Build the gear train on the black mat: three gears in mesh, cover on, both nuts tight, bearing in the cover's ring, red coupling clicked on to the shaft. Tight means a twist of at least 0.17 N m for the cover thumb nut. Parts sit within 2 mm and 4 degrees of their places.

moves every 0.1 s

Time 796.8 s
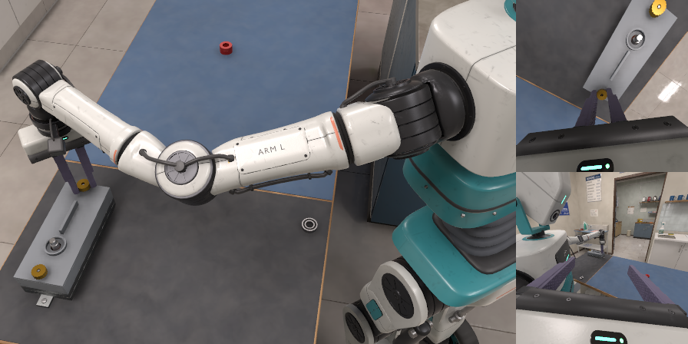C551 R620616476407519469472516595128e701674479 L414705408500600500408500461024e477647368

L500501500500552501500
L500501500500554500500
L500501500500554500500
L500501500500553500500
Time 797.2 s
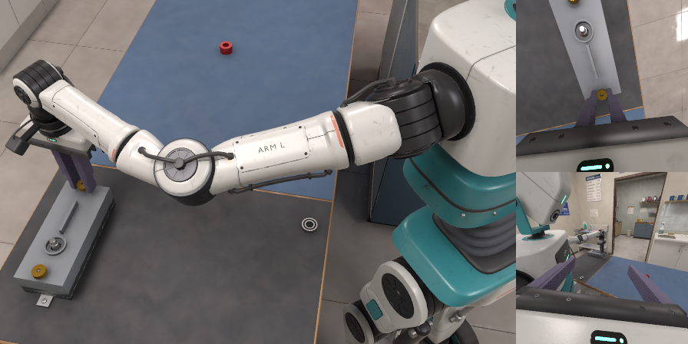C551 R620616476407519469472516595128e701674479 L414705408500600500409500541023e477645367

L500501500500553500500
L500501500500554500500
L500501500500554500500
L500501500500554500500
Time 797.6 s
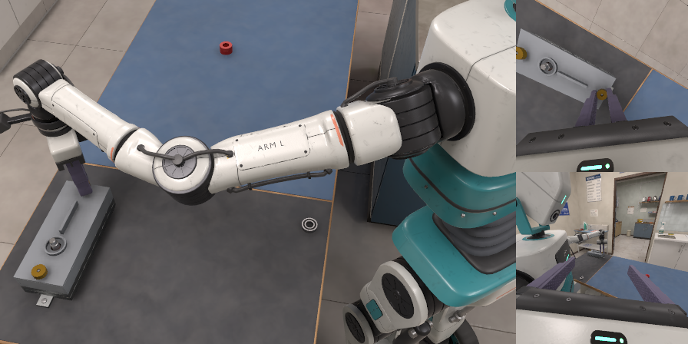C551 R620616476407519469472516595128e701674479 L414705408500600500468500595023e476644367

L500501500500554500500
L500501500500553500500
L500501500500553500500
L500501500500554500500
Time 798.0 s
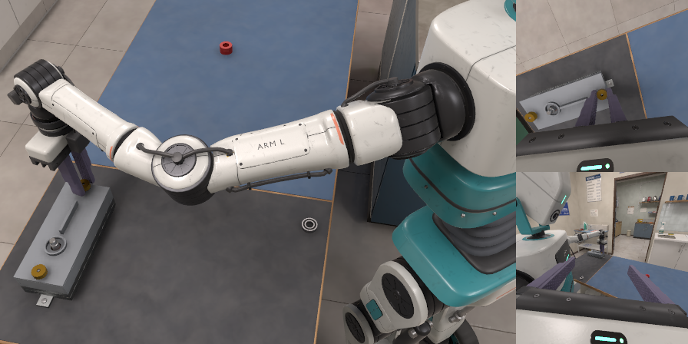C551 R620616476407519469472516595128e701674479 L414705408500600500547500588023e476643366

L500501500500554500500
L500501500500554500500
L500501500500554500500
L500501500500553500500
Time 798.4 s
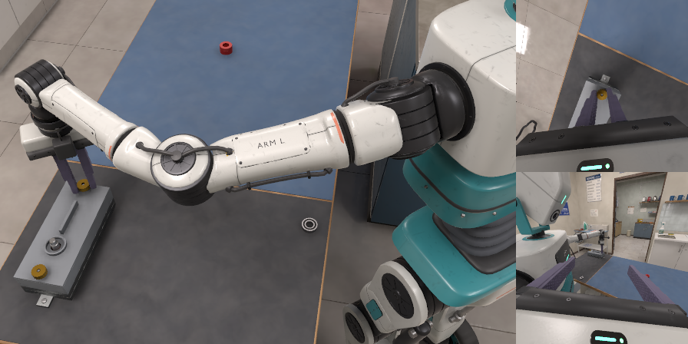C551 R620616476407519469472516595128e701674479 L414706408500600500597500525023e476642366

L500501501500553500500
L500501501500554500500
L500501500500554499500
L500501500500554499500
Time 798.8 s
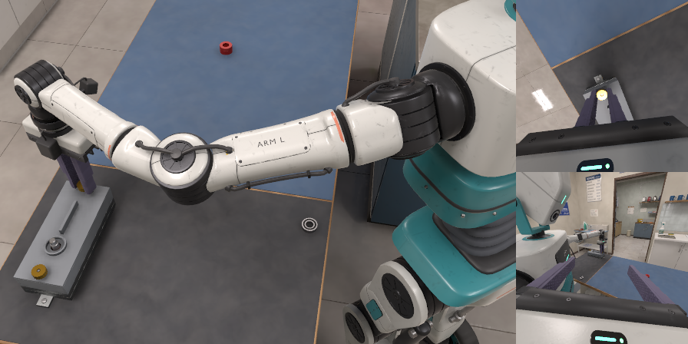C551 R620616476407519469472516595128e701674479 L414706408500600500584500446023e476641366

L500501500500554500500
L500501500500554500500
L501501500500553500500
L501501501500553500500
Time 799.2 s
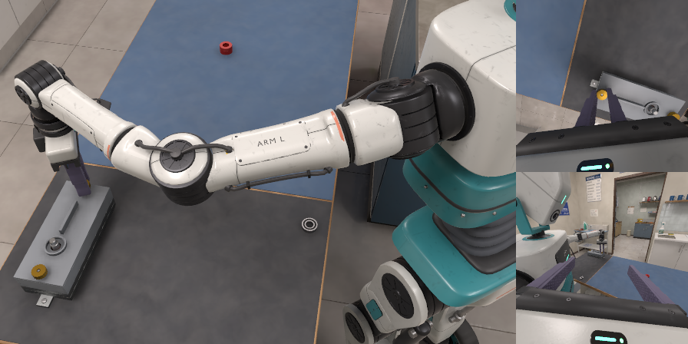C551 R620616476407519469472516595128e701674479 L414706408499600500518500402023e476641365

L501501501500554500500
L501501500500550500515
L501501500500531499511
L501501500500511499500
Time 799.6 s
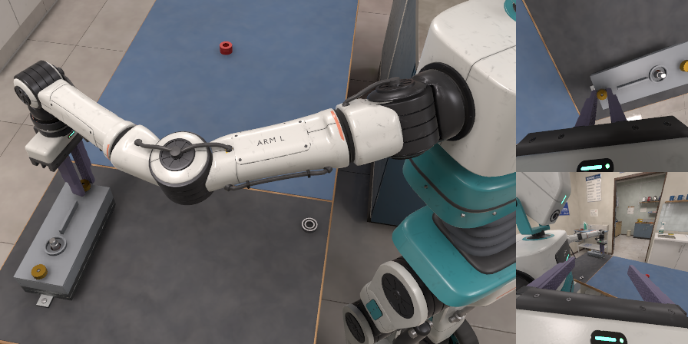C551 R620616476407519469472516595128e701674479 L414706408500600500461500408023e476640365

hold
hold
hold
hold
hold
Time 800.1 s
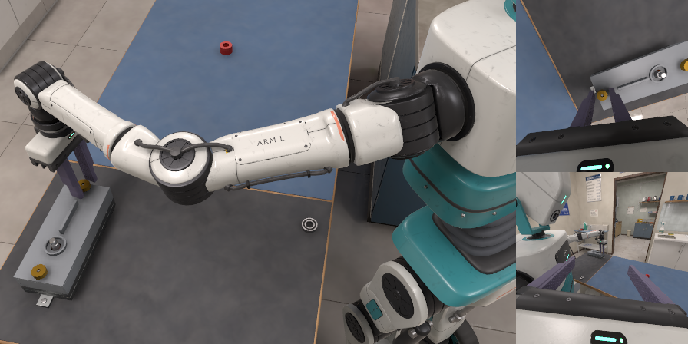C551 R620616476407519469472516595128e701674479 L414706408500600500460500408034e476640365

L499500500500477500500
L499500500500454500500
L500500500500447500500
L500500500500447500500
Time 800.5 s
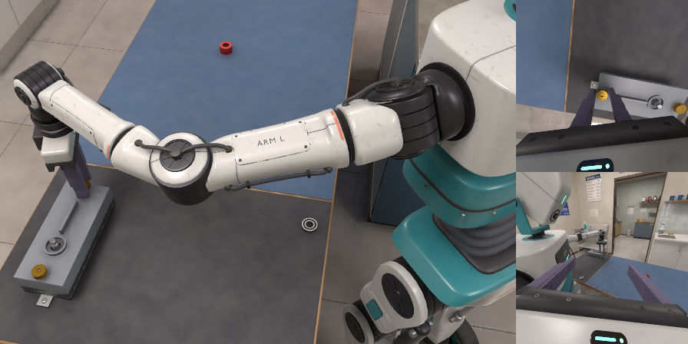C551 R620616476407519469472516595128e701674479 L414706408500600500524500403034e476641365

L500500500499446500500
L500500500500446500500e501506501
L500500500500446500500
L500500499500446500500
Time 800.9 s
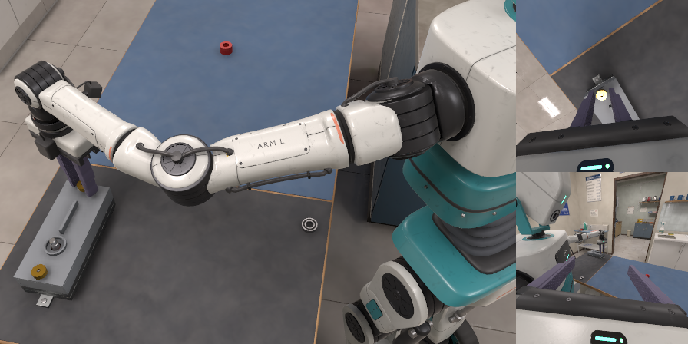C551 R620616476407519469472516595128e701674479 L414706408500600500588500452034e476642366

L500499501500447500500
L500500500500447500500
L500500500500446500500
L500500500500446500500
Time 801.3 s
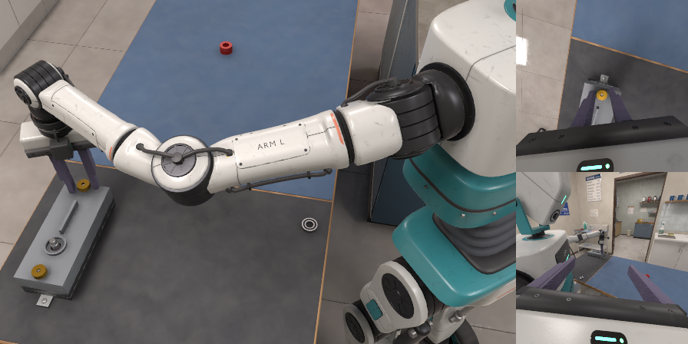C551 R620616476407519469472516595128e701674479 L414706408500600500595500532034e476643366

L500500500500446500500
L500500500500446500500
L500500500500447500500
L500501500500447500500
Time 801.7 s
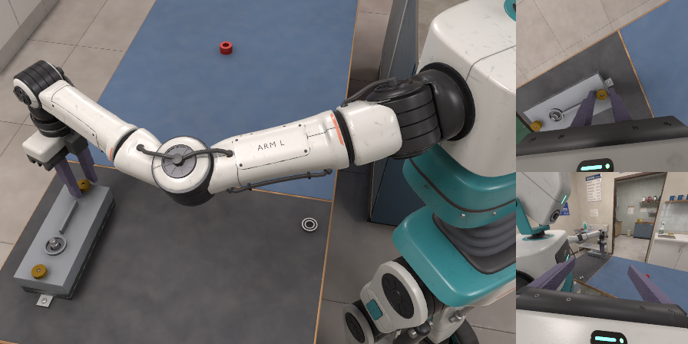C551 R620616476407519469472516595128e701674479 L414706408500600500542500591034e476643366

L500500500500446500500
L500500500499446500500
L500500500499447500500
L500500500500447500500
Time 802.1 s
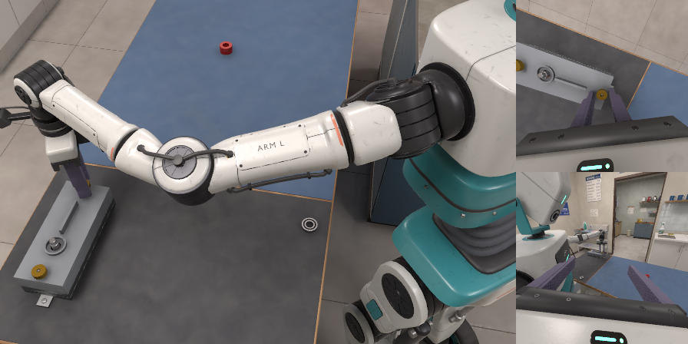C551 R620616476407519469472516595128e701674479 L414706408500600500462500592034e476644367

L500500500500446500500
L500500500500446500500
L500500500500446500500
L500500500500447500500
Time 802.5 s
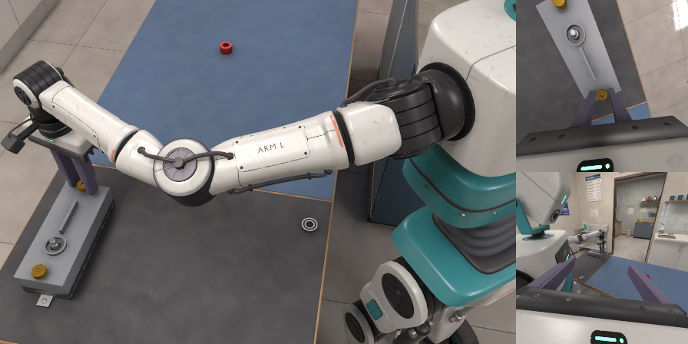C551 R620616476407519469472516595128e701674479 L414706408500600500406500534034e477645367

L500500500500447500500
L500500500500446500500
L501500500500446500500e500506503
L501500500500450500500
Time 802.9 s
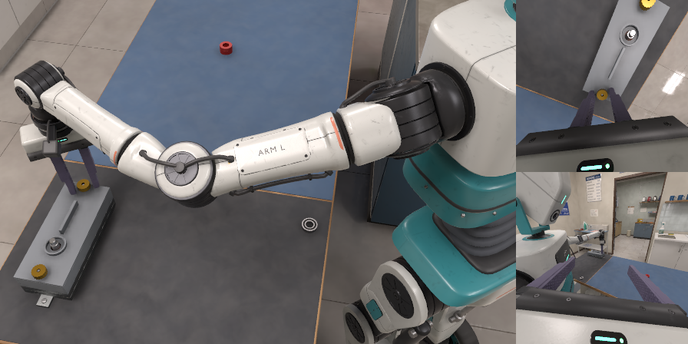C551 R620616476407519469472516595128e701674479 L414706408500600500411500455034e477646367

L500501500500469500500
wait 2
L500499500500500500478
hold
L500500500
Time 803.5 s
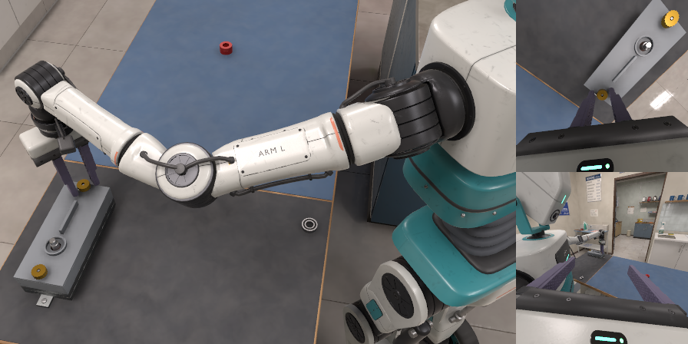C551 R620616476407519469472516595128e701674479 L414706408500600500420500440034e477647367

hold
hold
hold
L500500500500504499500
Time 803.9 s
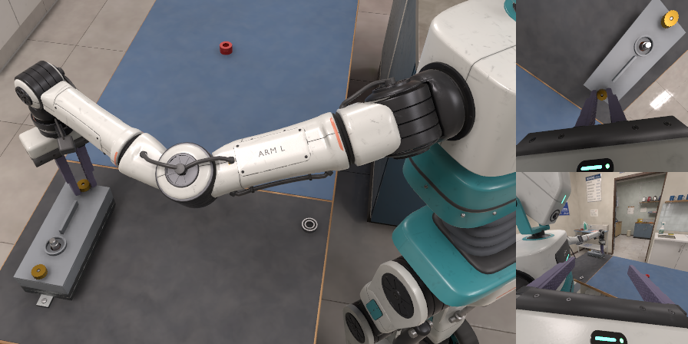C551 R620616476407519469472516595128e701674479 L414706408500600500420500440023e477647367

L500500500500523499500
L500500500500543500500
L500500500500552500500
L500500500500554500500
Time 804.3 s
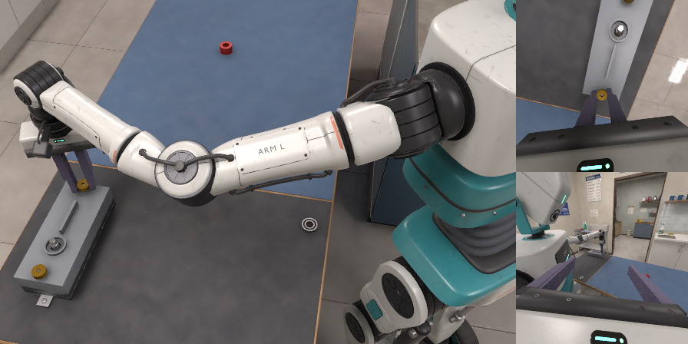C551 R620616476407519469472516595128e701674479 L414706408500600500400500490023e477646367

L500500500500554500500
L500500500500553500500
L500500500500553500500
L500500500500554500500
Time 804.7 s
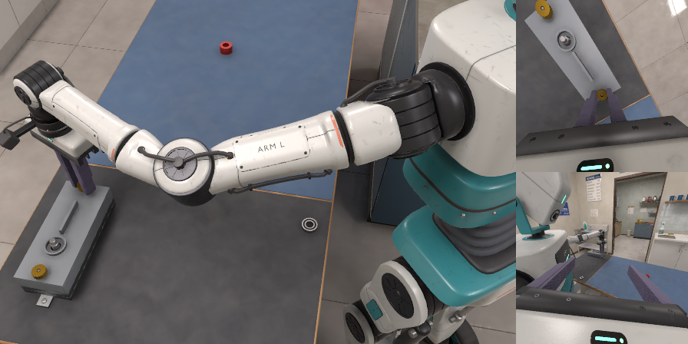C551 R620616476407519469472516595128e701674479 L414706408500600500425500566023e477645367

L500500500500554500500
L500500500500554500500
L500500500500554500500
L500500500500553500500
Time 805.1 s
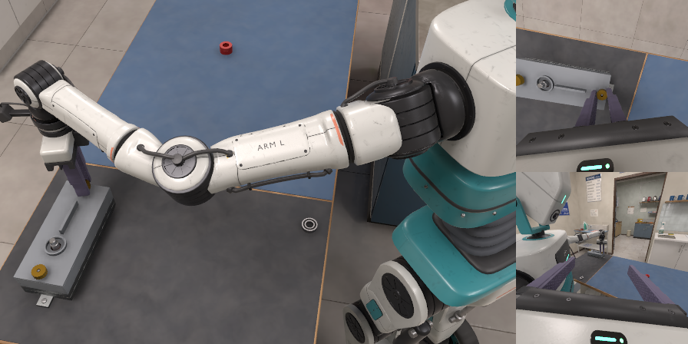C551 R620616476407519469472516595128e701674479 L414706408500600500498500600023e476644367

L500501500500553500500
L500501500500554500500
L500501500500554500500
L500501500500554500500
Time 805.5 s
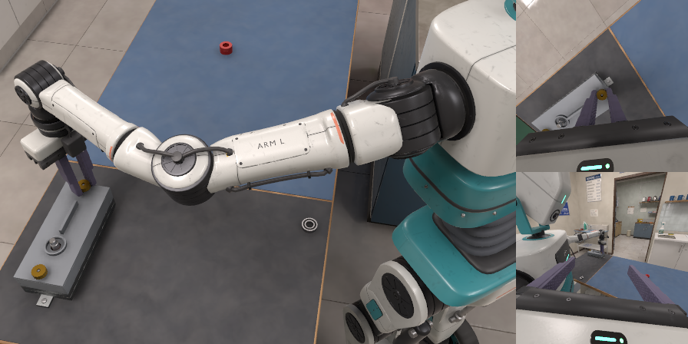C551 R620616476407519469472516595128e701674479 L414706408500600500572500570023e476643366

L500501500500554500500
L500501500500553500500
L500501500500553500500
L500501500500554500500
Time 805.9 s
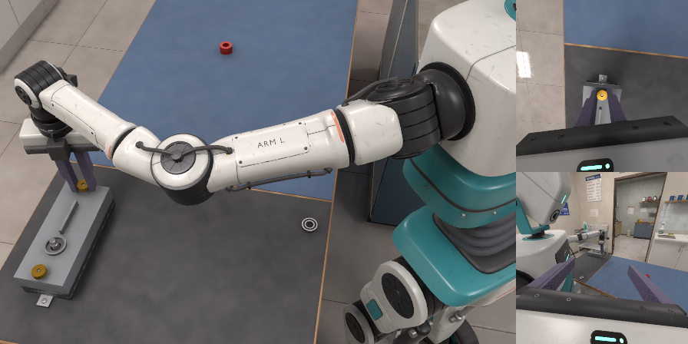C551 R620616476407519469472516595128e701674479 L414706408500600500600500495023e476642366

L500501500500554500500
L500501500500554500500
L500501500500554500500
L500501500500553500500
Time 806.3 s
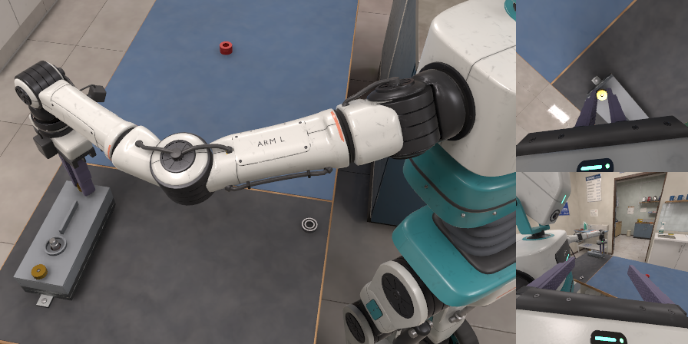C551 R620616476407519469472516595128e701674479 L414706408500600500564500423023e476641365

L500501500500553500500
L500501500500554500500
L500501500500554500500
L500501500500550500515
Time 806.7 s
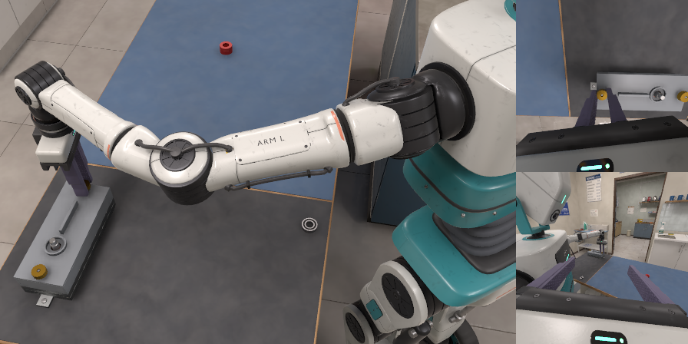C551 R620616476407519469472516595128e701674479 L414706408500600500488500401023e476640365

L500501500500531500511
hold
hold
L500500501500500500500
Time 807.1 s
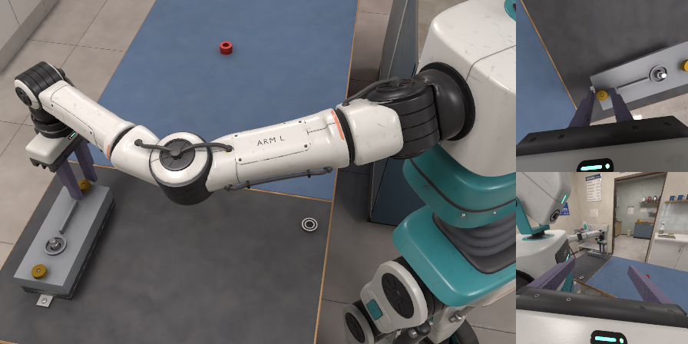C551 R620616476407519469472516595128e701674479 L414706408500600500461500408035e476640365

hold
hold
hold
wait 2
L500500500500477500500
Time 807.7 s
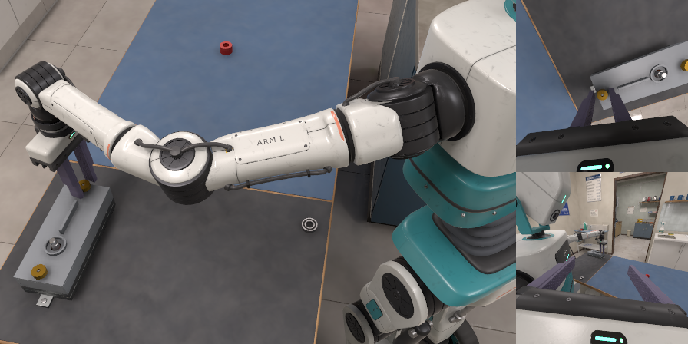C551 R620616476407519469472516595128e701674479 L414706408500600500465500406034e476640365

L500500500500454500500
L500500500500447500500
L500500500500447500500
L500500499500447500500
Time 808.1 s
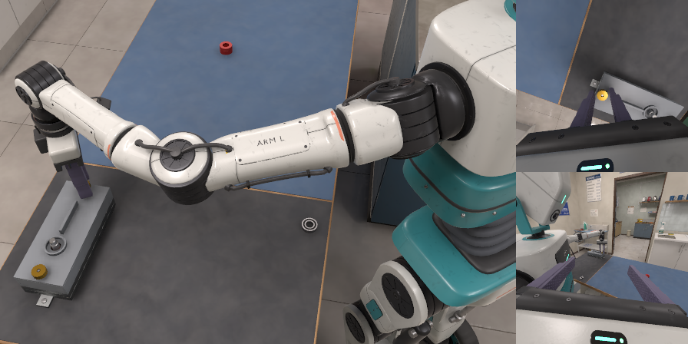C551 R620616476407519469472516595128e701674479 L414706408500600500544500410034e476641365

L500500499500446500500e501506501
L500500500500446500500
L500501500500446500500
L500500500500447500500
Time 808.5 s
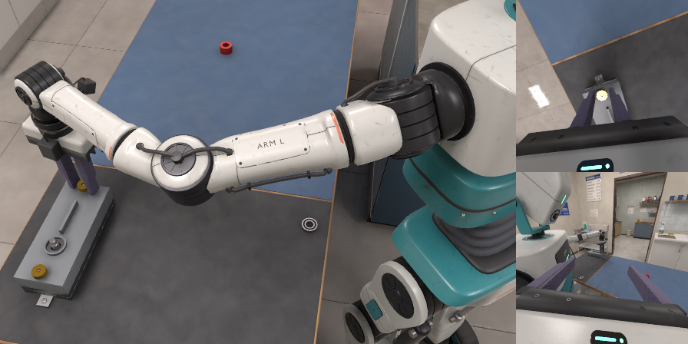C551 R620616476407519469472516595128e701674479 L414706408500600500596500471034e476643366

L500500500500447500500
L500500500500446500500
L500500500500446500500
L500500500500447500500
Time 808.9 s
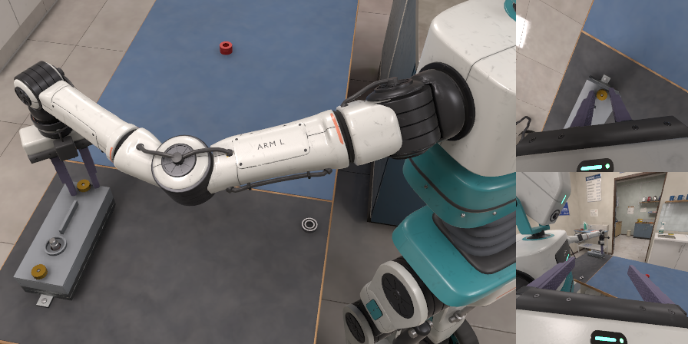C551 R620616476407519469472516595128e701674479 L414706408500600500586500550034e476643366

L500500500500447500500
L500500500500446500500
L500500500500446500500
L500500500499447500500
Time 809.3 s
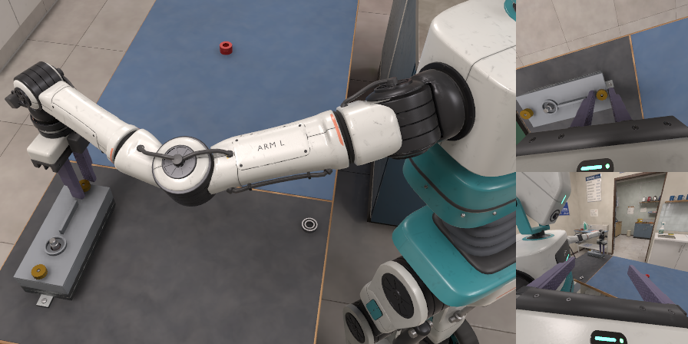C551 R620616476407519469472516595128e701674479 L414706408500600500522500598034e476644366

L500500500499447500500
L500500501500446500500
L500500500500446500500
L500500500500447500500
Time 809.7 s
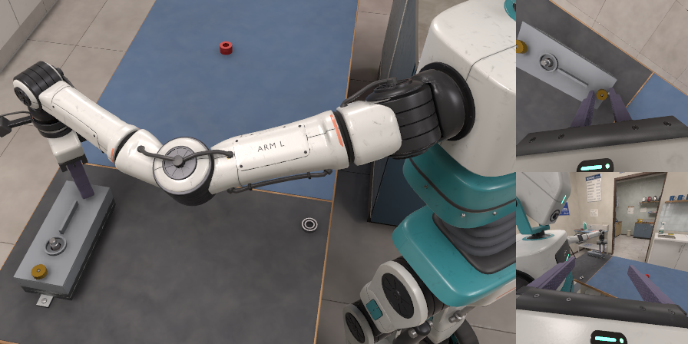C551 R620616476407519469472516595128e701674479 L414706408501600500443500582034e477644367

L500500500500447500500
L500500500500446500500
L500500500499446500500
L500500500499447500500
